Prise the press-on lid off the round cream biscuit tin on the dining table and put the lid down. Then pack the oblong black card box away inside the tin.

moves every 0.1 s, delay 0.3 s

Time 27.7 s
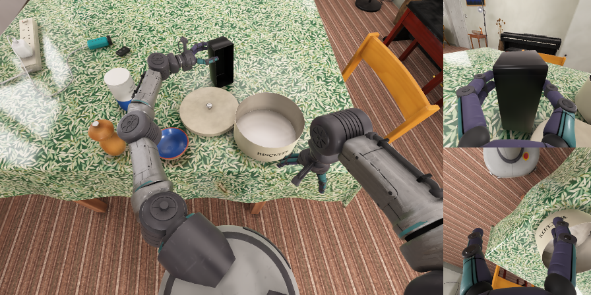C561 R543611292500600500424500565083t500450596i508549597m492549597e556561239 L493616401588506546547500411058t500537596i508467597m492468597e449617326

Lt500501500i500499500m500499500
Lt500501500i500499500m500499500
Lt500503500i500497500m500497500
Lt500506500i500493500m500492500
Lt500508500i500490500m500489500
Lt500510500i500488500m500488500
Lm500491500
hold
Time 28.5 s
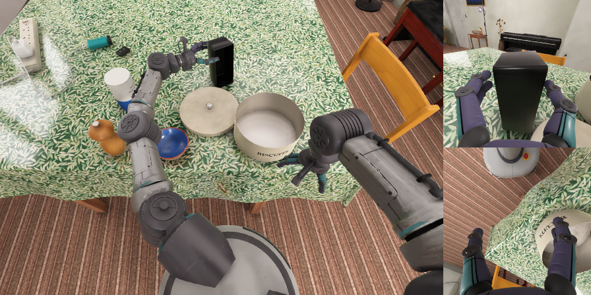C561 R543611292500600500424500565083t500450596i508549597m492549597e556561239 L493616401588506546547500411072t500543596i508460597m492460597e449617326

Lm500498500
hold
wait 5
Le498494500
hold
Le498492501
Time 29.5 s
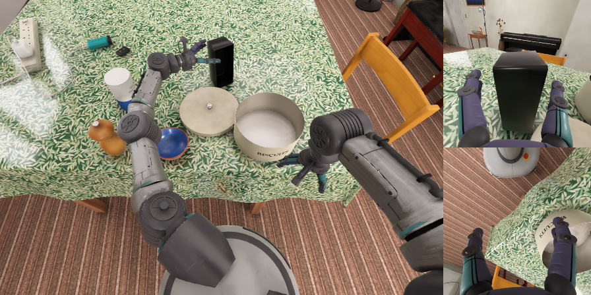C561 R543611292500600500424500565083t500450596i508549597m492549597e556561239 L493616401588506546547500412083t500551596i508451597m492450597e449617326

L500500500e499491501
Le499491501
hold
Re500501500 Le500493500
hold
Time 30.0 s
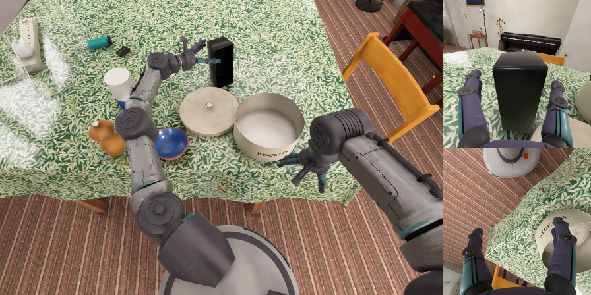C561 R543611292500600500424500565083t500450596i508549597m492549597e556561239 L493616401588506546546500411083t500551596i508451597m492450597e448613326

Le502492501
Le503490500
hold
Le502493500
Le503491500
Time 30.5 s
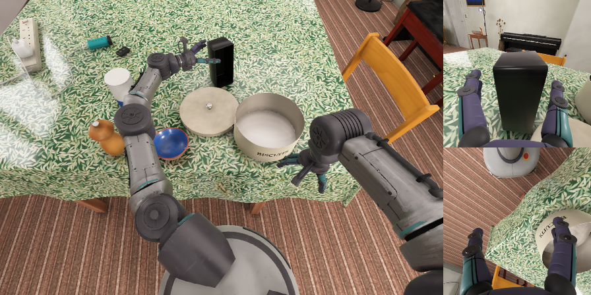C561 R543611292500600500424500565083t500450596i508549597m492549597e556561239 L493615401588506546546500411083t500551596i508451597m492450597e448609326

Le504491501
hold
hold
hold
Le502496500
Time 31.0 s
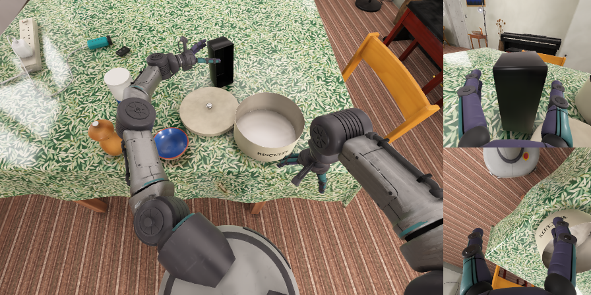C561 R543611292500600500424500565083t500450596i508549597m492549597e556561239 L493615401588506546546500411083t500551596i508451597m492450597e450605326

hold
Le505493501
Le507492502
Le509491502
Le509492502
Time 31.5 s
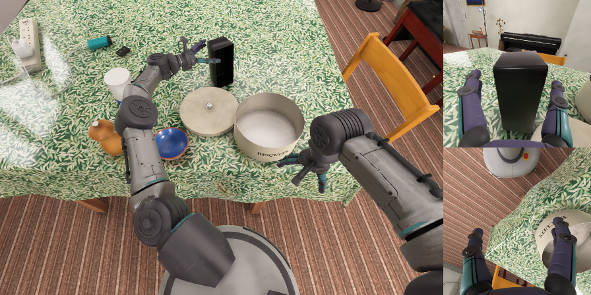C561 R543611292500600500424500565083t500450596i508549597m492549597e556561239 L493616401588506546546500411083t500551596i508451597m492450597e451604327

Le509493502
Le510494502
L501500500e511495502
Le512495502
Le513496502
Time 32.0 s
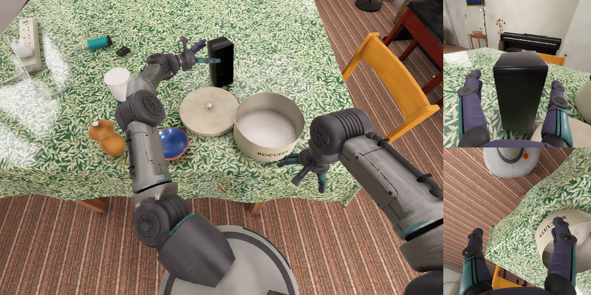C561 R543611292500600500424500565083t500450596i508549597m492549597e556561239 L493616401588506546546500411083t500551596i508451597m492450597e456600327

Le514498502
L498499498500499501500e512493500
L493498495497495505500
L489498491495491508500
L491499488495488507500
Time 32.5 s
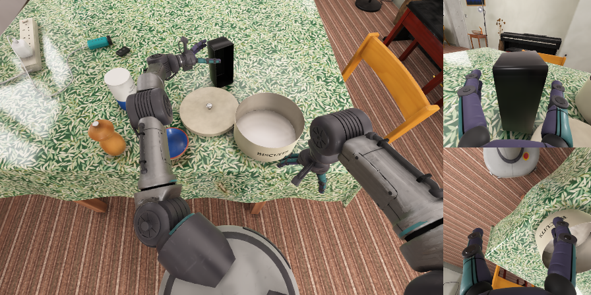C561 R543611292500600500424500565083t500450596i508549597m492549597e556561239 L493616401588506547547500412083t500550596i508451597m492450597e462597328

L497500487495486506500
L502501487495484504500
L505502487495483503500
L506503488496483504500e514476484
L507503489496483504500
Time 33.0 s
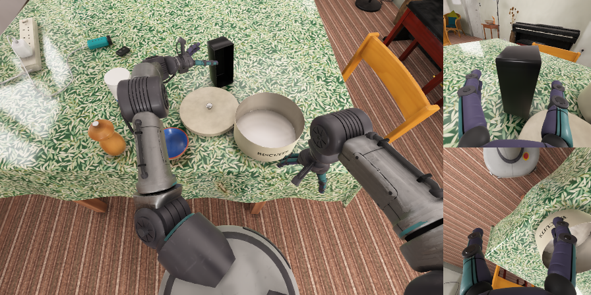C561 R543611292500600500424500565083t500450596i508549597m492549597e556561239 L489615396576520562563499423083t500550596i508451597m492450597e463579320

L508503489496482503500
L509503490495482503500
L510504491495483503500
L510505493496483502500
L511506494497482501500
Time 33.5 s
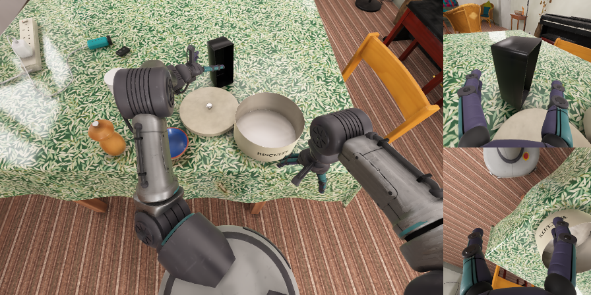C561 R543611292500600500424500565083t500450596i508549597m492549597e556561239 L492617391551529581585499447083t500551596i508451597m492450597e473569312

L512506495498482501500e552507487
L512506496498482500500e563519485
L512506498499482499500e570534481
L514506500499482499500e561541481
L516506501499482500500e543537483
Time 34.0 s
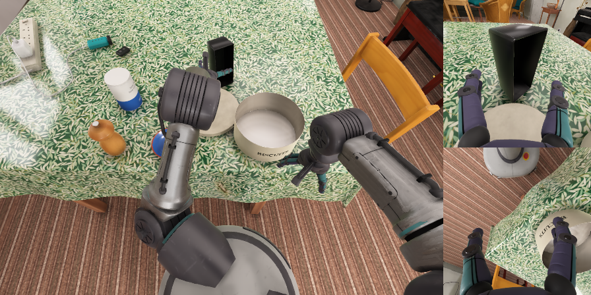C561 R543611292500600500424500565083t500450596i508549597m492549597e556561239 L497621387522536591597500477083t500551596i508451597m492450597e498571305

L515506502499482500500e527528488
L513506503499482499500
L511507504499482499500
L510509505498482499500
L506509506498482500500
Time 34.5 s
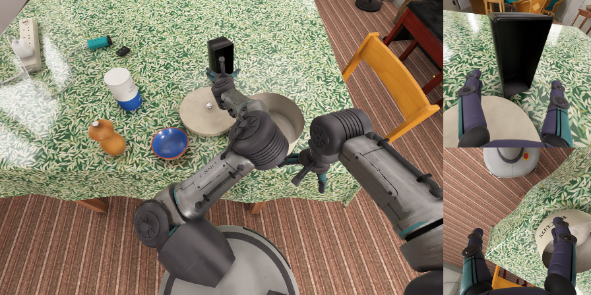C561 R543611292500600500424500565083t500450596i508549597m492549597e556561239 L504624388491538592600499510083t500551596i508451597m492450597e519588298

L502508506499484500500
L500505504500490500500
hold
hold
hold
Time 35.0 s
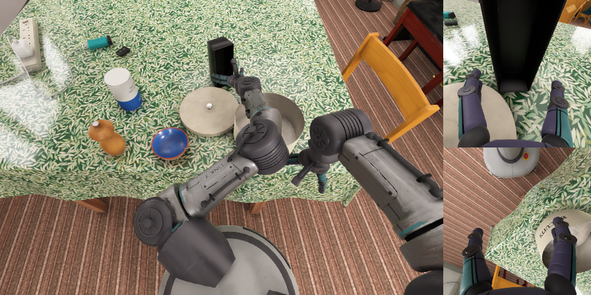C561 R543611292500600500424500565083t500450596i508549597m492549597e556561239 L507629390465540585592498539083t500551596i508451597m492450597e520595302

hold
L499500505499497501500
L498501510499493501500e490503515
L495501513500494500500e488503517
L494501513500497500500e487501516
L493501513e487501516
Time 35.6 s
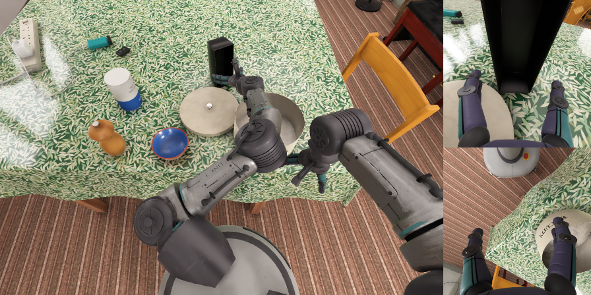C561 R543611293500600500424500565083t500450596i508549597m492549597e556561239 L507629392461540583590499543083t500550596i508451597m492450597e518595305

L493500513500499500500t500498500i500501500m500502500e487502514
L493500512t500495500i500505500m500505500e489504512
L494500509e491503510
L496500505t500496499i500504499m500504499e494500505
L499500502t500497499i500504499m500504499
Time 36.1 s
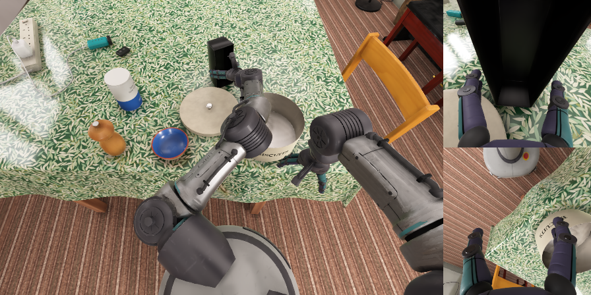C561 R543611292500600500424500565083t500450596i508549597m492549597e556561239 L503629399456540580588499548083t500549597i508452597m492452597e512597313

Lt500496500i500504500m500504500
Li500505500m500505500
Lt500496500i500506500m500505500
Lm500505500
Lt500499500i500506500m500505500
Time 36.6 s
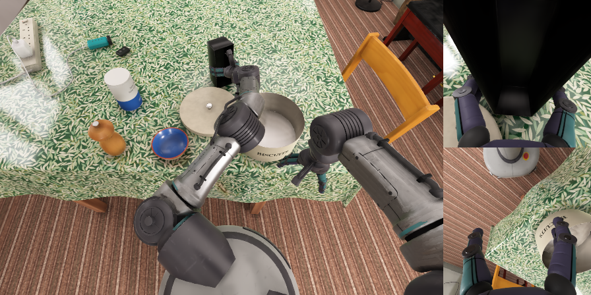C561 R543611292500600500424500565083t500450596i508549597m492549597e556561239 L502630401456540580588499548071t500542596i508460597m492460597e510597314

Lt500499501i500503501m500502501
Lt500493502i500505501m500505501
Lt500487502i500508501m500508501
Li500509500m500509500
Lt500488500i500511500m500511500
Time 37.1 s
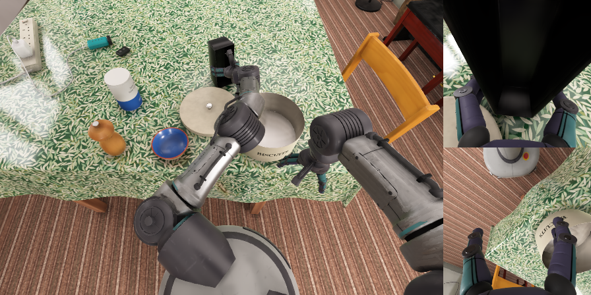C561 R543611292500600500424500565083t500450596i508549597m492549597e556561239 L502630401456540580588499548067t500541596i508463597m492462597e510597314

R500499500 L500499500i500512500
R500495500e500495500 L500495500e500495500
R500488500e500488500 L500487500t500489501e501488499
R500480500e500481500 L500480499e500480499
R500474499e499478499 L500474499e500476499
R499474499e499478499 L499473500e499475500
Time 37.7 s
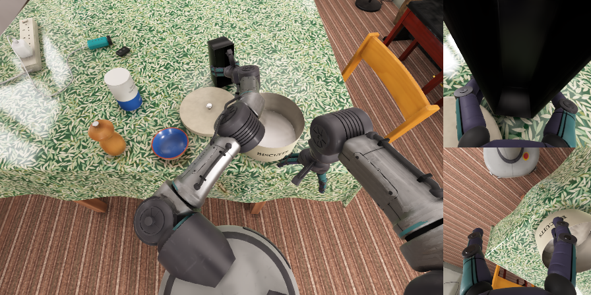C561 R543611293500600500424500565083t500450596i508549597m492549597e556560239 L502629401456540580588499548064t500539596i508464597m492463597e510596314

R499477500e500479500 L500476500e499478500
R500479500e500479500 L500479500e500479500
R500479500e500479500 L500480500e500479500
R500480500e500479500 L500480500e501480500
R500485500e501480501 L500485500e502483500
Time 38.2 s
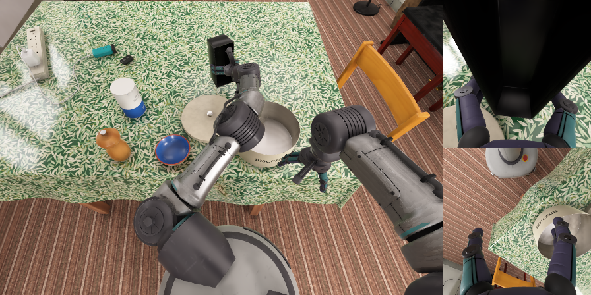C561 R543609293500600500424500565083t500450596i508549597m492549597e556560239 L502628401456540580588499548064t500539596i508464597m492463597e510595314

Le501491500
hold
hold
hold
hold
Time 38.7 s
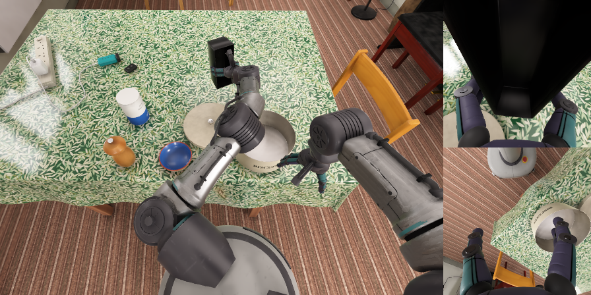C561 R543612293500600500424500565083t500450596i508549597m492549597e556561239 L502630401457540580588499548064t500539596i508464597m492463597e510597314

L502498494494500498500
L505497489488500495500e489479501
L508496487484500493500e483477503
L508496486483501493500e481479504
L508496486483501493500e482484504
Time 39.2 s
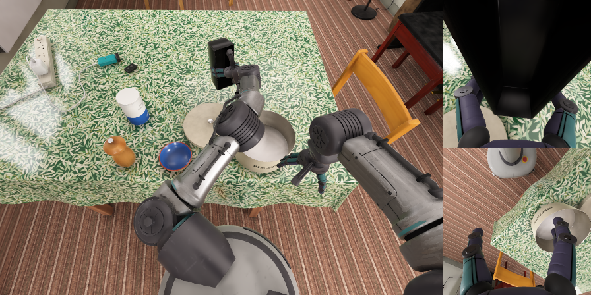C561 R543611293500600500424500565083t500450596i508549597m492549597e556561239 L503630399458549577588501548064t500539596i508464597m492463597e508593314

L508495486483501493500e482489506
L509496486483500493500e483494507
L508497486483500493500e485499508
L508497486483500492500e488503508
L508497485483501492500e490505508
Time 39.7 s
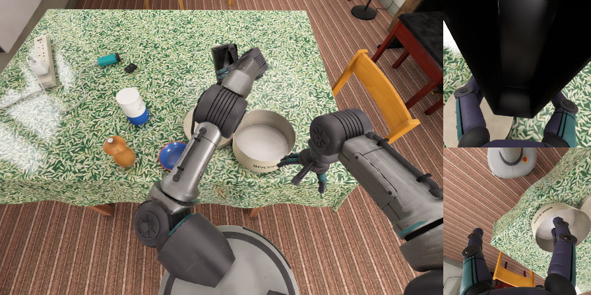C561 R543611293500600500424500565083t500450596i508549597m492549597e556561239 L508628391466575557589504546064t500539596i508464597m492463597e499585317

L507497484483501493500e492506507
L506497483483501493500e494507506
L505498480483500493500e493504505
L504499478483500493500e492500504
L504499478483500493500e492500503
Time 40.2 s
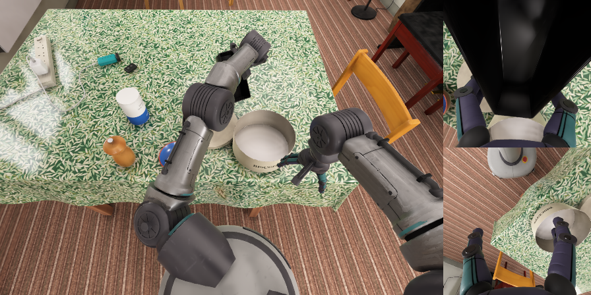C561 R543611293500600500424500565083t500450596i508549597m492549597e556561239 L512627383478592531590507543064t500539596i508464597m492463597e494588321

L505499478484501493500e493500504
L509500481487500495500e497503501
L513500482491500496500e501501502
L518501481491500496500e504502500
L521502479490500496500e507505500
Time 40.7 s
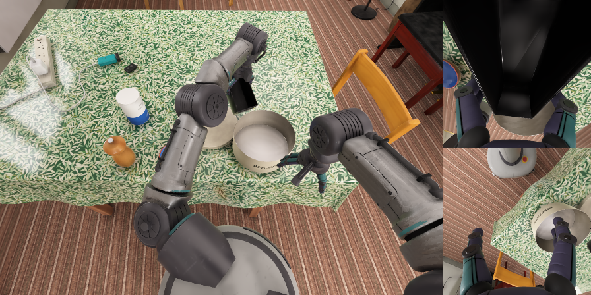C561 R543611293500600500424500565083t500450596i508549597m492549597e556561239 L515627371489599503591508541064t500539596i508464597m492463597e490588323

L522503476490500496500
L522504474490500496500
L520504471490500496500
L519505469490501496500e493497501
L517505470490501495500
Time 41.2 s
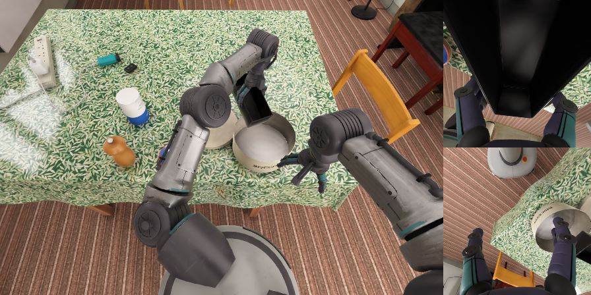C561 R543611293500600500424500565083t500450596i508549597m492549597e556561239 L526628359496599485592509539064t500539596i508464597m492463597e492589322

L515506473491500496500
L512508479492500497500e497505503
L508508487494500498500
L503506494
hold
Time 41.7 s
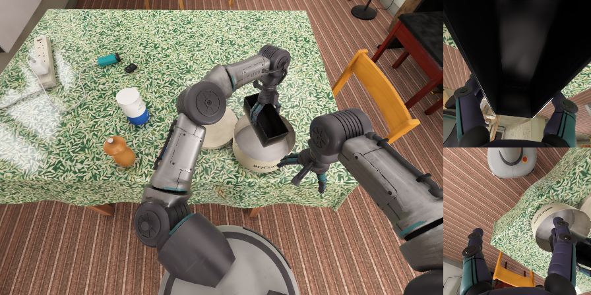C561 R543611293500600500424500565083t500450596i508549597m492549597e556561239 L535632343503595468593509536064t500539596i508464597m492463597e490589323

L500500500500500499500
hold
L500501500
L501509499501500498500
L501518498501500497500e491509506
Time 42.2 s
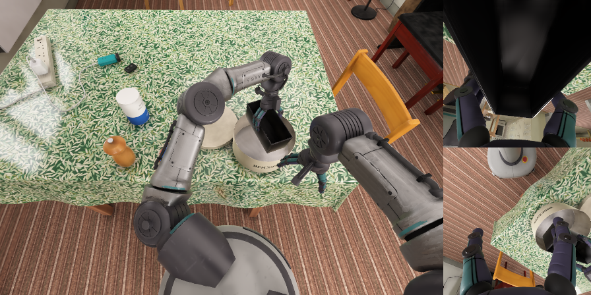C561 R543611293500600500424500565083t500450596i508549597m492549597e556561239 L535633343504594466593509536064t500539596i508464597m492463597e489590324

L500526499
L500531500501500499500
L500534500
L500533500
L500527500
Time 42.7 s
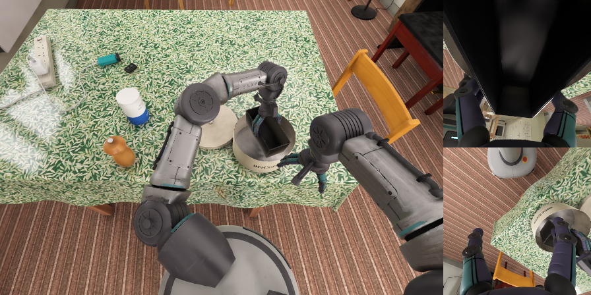C561 R543611293500600500424500565083t500450596i508549597m492549597e556561239 L536644342507594467593506536064t500539596i508464597m492463597e487594326

L500520500
L500513500
L500509500
hold
hold
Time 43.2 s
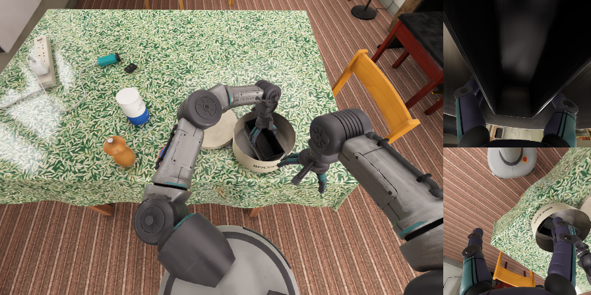C561 R543611293500600500424500565083t500450596i508549597m492549597e556561239 L536657342507594468593505536064t500539596i508464597m492463597e488601327

L500501500
hold
Lt500491501i500508501m500508501
Lt500497500i500503500m500503500
L500500499t500501500i500499500m500499500
hold
Lt500501500i500499500m500499500
Lt500501500i500499500m500499500
Lt500503500i500497500m500497500
Lt500507500i500493500m500494500
Lt500509500i500490500m500491500
Lt500506500m500492500
L500498500i500495500
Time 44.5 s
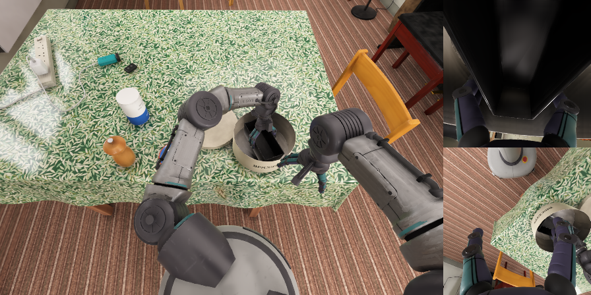C561 R543611293500600500424500565083t500450596i508549597m492549597e556561239 L536658342507594468593505536077t500546596i508457596m492457597e488601327

L500491500
L500481500
L500469500
L499460499
L497455498
